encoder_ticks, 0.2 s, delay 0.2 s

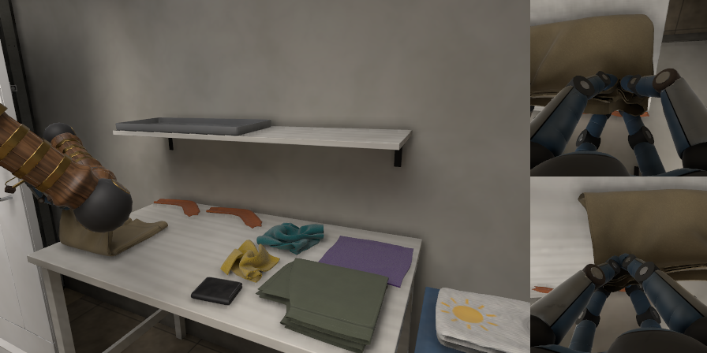R joints 40 43 -92 117 26 -93 20, 621 -7 163, 40 11 -91, 61 70 36, 1, tips 0 -6 181, 11 1 183, -2 15 180, -17 3 180. L joints -51 6 50 123 4 -104 -51, 621 170 162, 39 -16 -91, -54 76 -36, 12, tips 0 18 177, 16 1 181, 0 -13 180, -5 -2 181. Torso joints 459. Base. Camera -103 -1020 545, 85 46 -25, 47 -88 -3
2505,2539,1002,3380,2341,991,2275,1,0,-6,181,11,1,183,-2,15,180,-17,3,180,1468,2121,2620,3447,2099,866,1473,12,0,18,177,16,1,181,0,-13,180,-5,-2,181,459,0,0,2048

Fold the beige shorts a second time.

2469,2553,1049,3310,2386,1014,2242,0,0,32,154,-43,0,137,0,-33,140,30,0,141,1512,2198,2611,3372,2049,854,1416,0,0,-10,157,-36,0,138,0,32,141,44,0,139,459,0,0,2048
